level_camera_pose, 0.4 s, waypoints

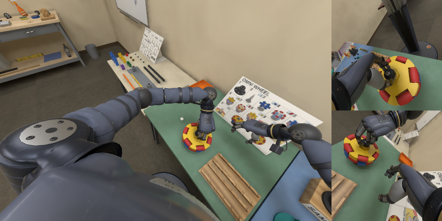R 388 543 228, 0 100 0, -57 0 82, 62, tips 15 8 124, 24 85 125, 6 85 125, -10 40 66, -21 40 60. L 184 570 256, 1 100 -2, 2 2 100, 30, tips 16 -24 124, 24 -70 126, 6 -69 125, -10 -42 56, -22 -42 51. Base. Camera 1521, 0 81 58, 100 0 0
R597636307500600500443500582062t500500500i500500500m500500500r500500500l500500500 L546643314501600498502502600030t500500500i500500500m500500500r500500500l500500500 B500500500

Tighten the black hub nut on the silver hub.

R597635307500600500443500582062m500501500l501500499 L546642314500600499445501583038t499504499i499495500m500494500r500501500
